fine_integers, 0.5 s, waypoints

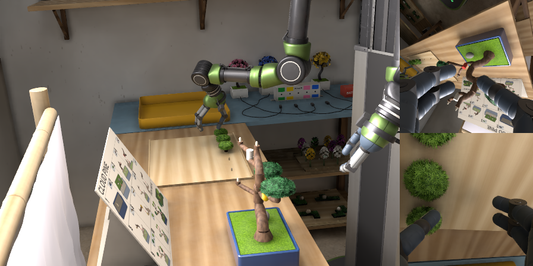R 283 -541 88, 16 -19 -97, 99 -1 17, 64, tips 0 -41 145, 12 40 147, -12 40 146. L 398 381 305, 3 -64 -77, 79 48 -38, 26, tips 0 22 145, 12 -21 147, -12 -21 146. Base. Camera 1070 1118 734, -38 -86 -34, -90 43 -6
28282,-54058,8757,20725,20196,-220,6397,0,-4113,14527,1151,3978,14668,-1151,4010,14639,39812,38084,30527,11717,24149,-8579,2561,0,2176,14550,1151,-2087,14668,-1152,-2104,14620,0,0,0

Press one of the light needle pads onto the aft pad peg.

21177,-57651,9081,19893,23496,-831,6445,0,-4138,14528,1152,4059,14669,-1151,4072,14641,39808,38050,30536,11718,24151,-8580,2523,0,2167,14554,1151,-2077,14667,-1151,-2073,14612,-4,-1,2
